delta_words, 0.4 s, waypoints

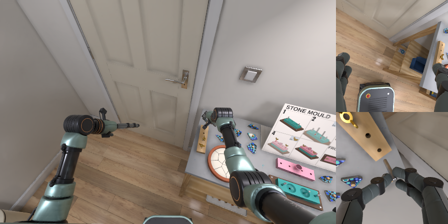R 243 746 527, -1 87 50, -71 -35 61, 2, tips 0 -8 145, 12 9 145, -12 13 147. L -216 621 386, 35 83 44, 92 -40 1, 126, tips 0 75 145, 12 -74 147, -12 -74 147. Base. Camera 856, 0 78 62, 100 0 0

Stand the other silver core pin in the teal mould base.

R right 17 up 25 near 16 tipnear 2 cw 7 close 2t500506498i500495498m500500500 L up 1 tipaway 0 B500500500
